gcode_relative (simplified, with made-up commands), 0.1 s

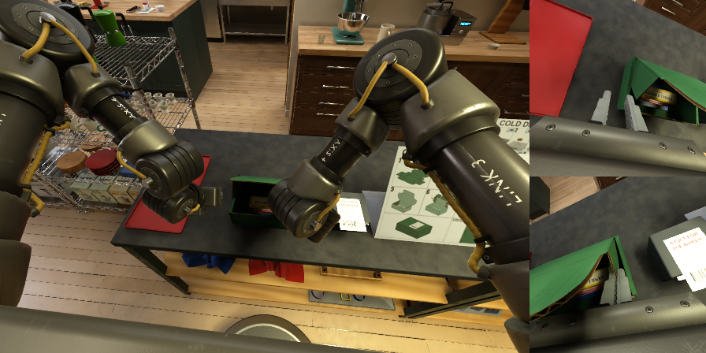R 485 -73 129, 68 -1 -73, -11 -99 -8, 2. L 462 190 153, 60 -10 -79, 0 -99 13, 26. Base. Camera 129 9 656, 64 6 -77, 10 -100 0

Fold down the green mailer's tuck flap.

T1 G91 G1 X0.0 Y0.0 Z0.0 A0.0 B0.0 C0.0 S0.5
T2 G91 G1 X0.8 Y0.0 Z1.9 A-3.3 B2.3 C-0.5 S25.7
